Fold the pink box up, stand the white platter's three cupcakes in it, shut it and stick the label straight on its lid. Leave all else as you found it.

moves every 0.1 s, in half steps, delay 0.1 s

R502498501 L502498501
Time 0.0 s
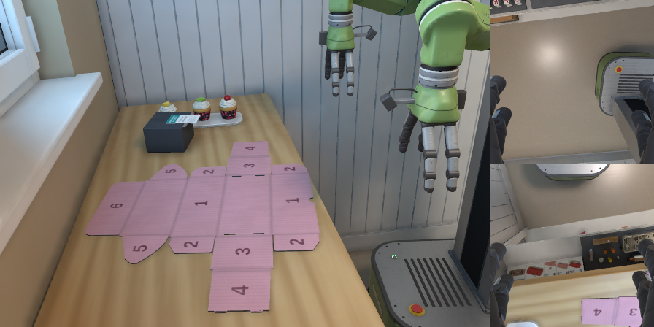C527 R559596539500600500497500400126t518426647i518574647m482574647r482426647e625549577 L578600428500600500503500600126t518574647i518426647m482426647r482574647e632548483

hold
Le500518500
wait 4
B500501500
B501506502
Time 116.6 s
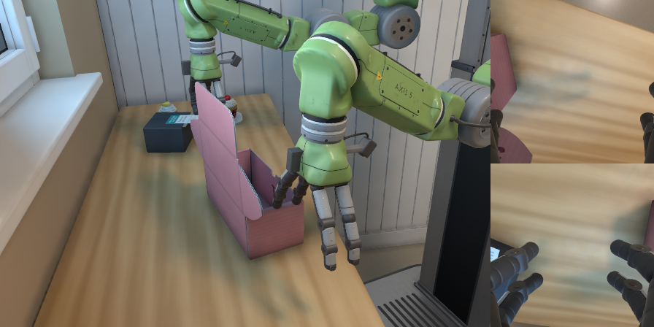C527 R473600510497600498534499406070t518459647i518545647m482545647r482460647e548558523 L521603388490599496537500407126t518583643i518417643m482418643r482582643e590574421

R516500619501526508500 Le516460510
R524502618501528506500m500498500 Le516460510
R526502617501530506500 Le516460510
R526502617501530506500 Le516460510
R526504617501530506500
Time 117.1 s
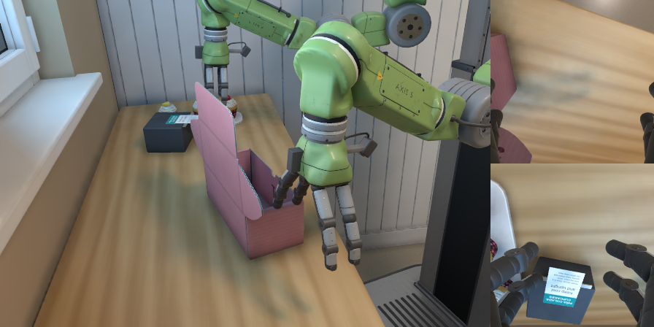C527 R477600541490599499511500401066t518459647i518541647m482541647r482460647e555563534 L521603388490599496537500407126t518583643i518417643m482418643r482582643e590574421

R526504617501530506500
R526502617501530508500
R526502615501528508500 Le518458509
R526502617503528506500 Le518458509
R520500592503524504500 Le518458509
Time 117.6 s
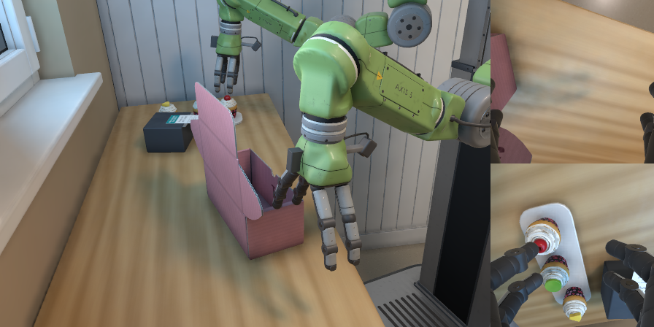C527 R483601572484599502484500401066t518459647i518541647m482541647r482460647e560566543 L521603388490599496537500407126t518583643i518417643m482418643r482582643e590574421

R511500545 Le518458509
R504498510 Le518460509
Le518460509
Le518460509
Le518460509
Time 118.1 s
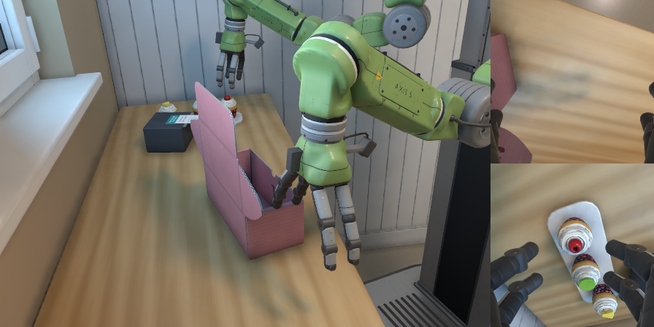C527 R485602581483599504476500403066t518459647i518541647m482541647r482459647e560567547 L521603388490599496537500407126t518583643i518417643m482418643r482582643e589574421

Le518460509
R504498499 Le518460509
Le518460509
R504498499 Le518458509
Le518460509
Le518460509
hold
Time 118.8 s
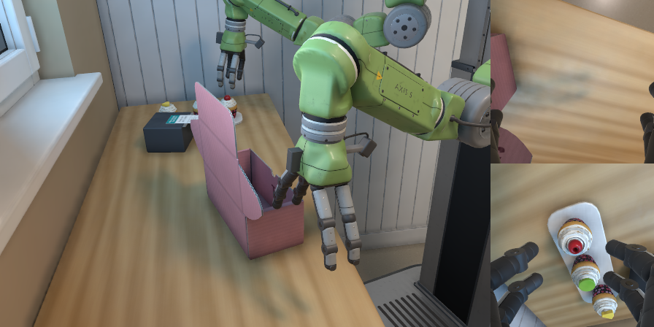C527 R485601581484599504476500403066t518459647i518541647m482541647r482459647e561567547 L521603388490599496537500407126t518583643i518417643m482418643r482582643e589574421

hold
R492524499
R483548497
R485560496
R491556497500500502500
R498554498
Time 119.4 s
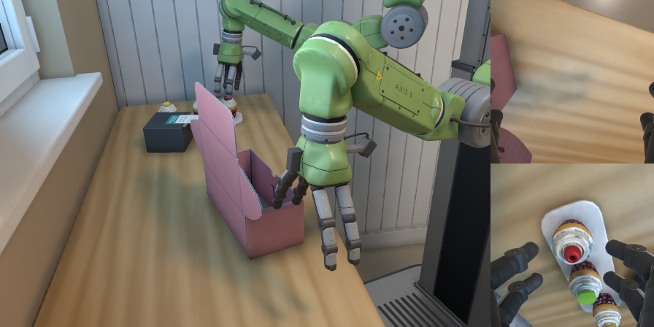C527 R482611581484599504476500403066t518459647i518541647m482541647r482459647e560570547 L521603388490599496537500407126t518583643i518417643m482418643r482582643e589574421

R502552500
R504550499
R504548499
R502530500
R502510500
